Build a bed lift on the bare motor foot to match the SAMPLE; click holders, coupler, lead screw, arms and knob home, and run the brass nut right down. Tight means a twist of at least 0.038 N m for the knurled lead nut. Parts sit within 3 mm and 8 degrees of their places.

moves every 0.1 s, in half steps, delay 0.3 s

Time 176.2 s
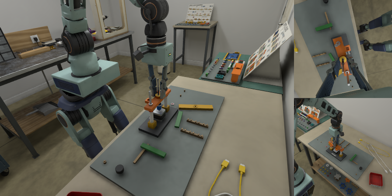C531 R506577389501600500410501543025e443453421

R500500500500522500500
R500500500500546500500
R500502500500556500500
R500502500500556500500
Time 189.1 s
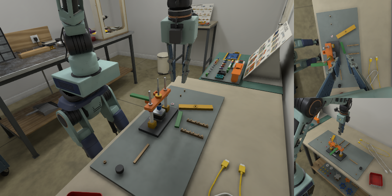C531 R524561381503600508593500464025e444460403

R498596500
R498574500
R500548500
R500526500
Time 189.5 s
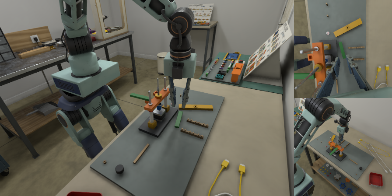C531 R525590381503600509594500467025e454471393

hold
hold
hold
R500518502500496500500
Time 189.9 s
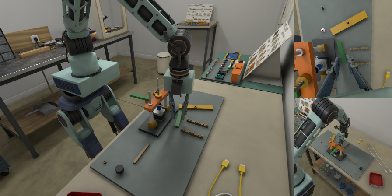C531 R525599381503600509594500467025e456474392

R500534502500494500500
R500536500500496500500
R500526500
R500514500
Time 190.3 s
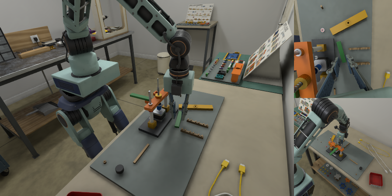C531 R524600381503600508595499468025e456474391

hold
hold
R498500500500500500475
hold
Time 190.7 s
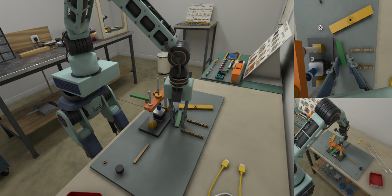C531 R525606381503600508595500469025e459477389

hold
hold
hold
hold
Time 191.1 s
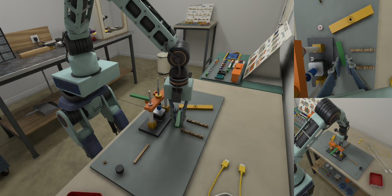C531 R524607381503600508595500469017e459477389

R502494500500504500500
R502488498500510500500
R500490498500518500500
R500496498500524500500
R502500498500524500500
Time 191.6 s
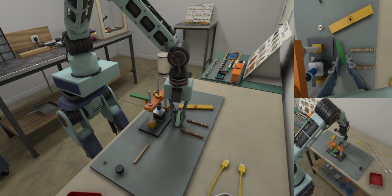C531 R525606381503600508595500467017e458476390

R502502500500520500500
R500508500500514500500
R500512500500508500500
hold
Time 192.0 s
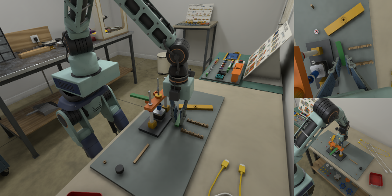C531 R525605381505600508589499454017e459475391

hold
hold
R500500500500500500515
R500500500500500500508
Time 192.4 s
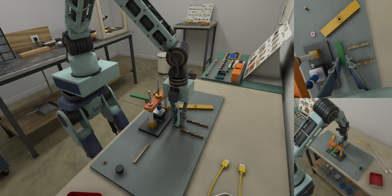C531 R525607381505600508585500448017e460476392

hold
hold
R500498500
R498484498
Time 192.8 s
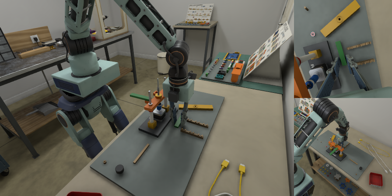C531 R525607381505600508585500447025e460476392

R500468502500500500507
R513464522
R526468542
R532474552
R531480549
